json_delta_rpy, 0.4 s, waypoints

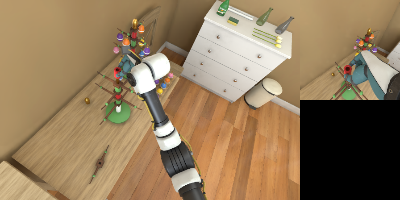R 601 -608 388, 49 30 -82, 50 -87 -2, 13, tips 15 25 124, 15 62 126, 7 45 63, -10 42 56, -22 42 51. Base. Camera 342 -238 904, 13 -52 -84, -86 -48 16

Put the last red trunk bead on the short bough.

{"arm": {"position": {"x": 0.3, "y": 0.1, "z": -43.9}, "grip": 0.00, "thumb": {"thumb_x": 1.1, "thumb_y": 11.6, "thumb_z": -2.5}, "index": {"index_x": 2.2, "index_y": -10.8, "index_z": -3.8}, "middle": {"middle_x": 0.0, "middle_y": 0.0, "middle_z": -0.1}, "ring": {"ring_x": -0.5, "ring_y": -0.5, "ring_z": 0.5}, "little": {"little_x": 0.8, "little_y": -0.9, "little_z": 0.6}}, "base": {"forward": 0.0, "left": 0.1, "turn_left": 0.0}}
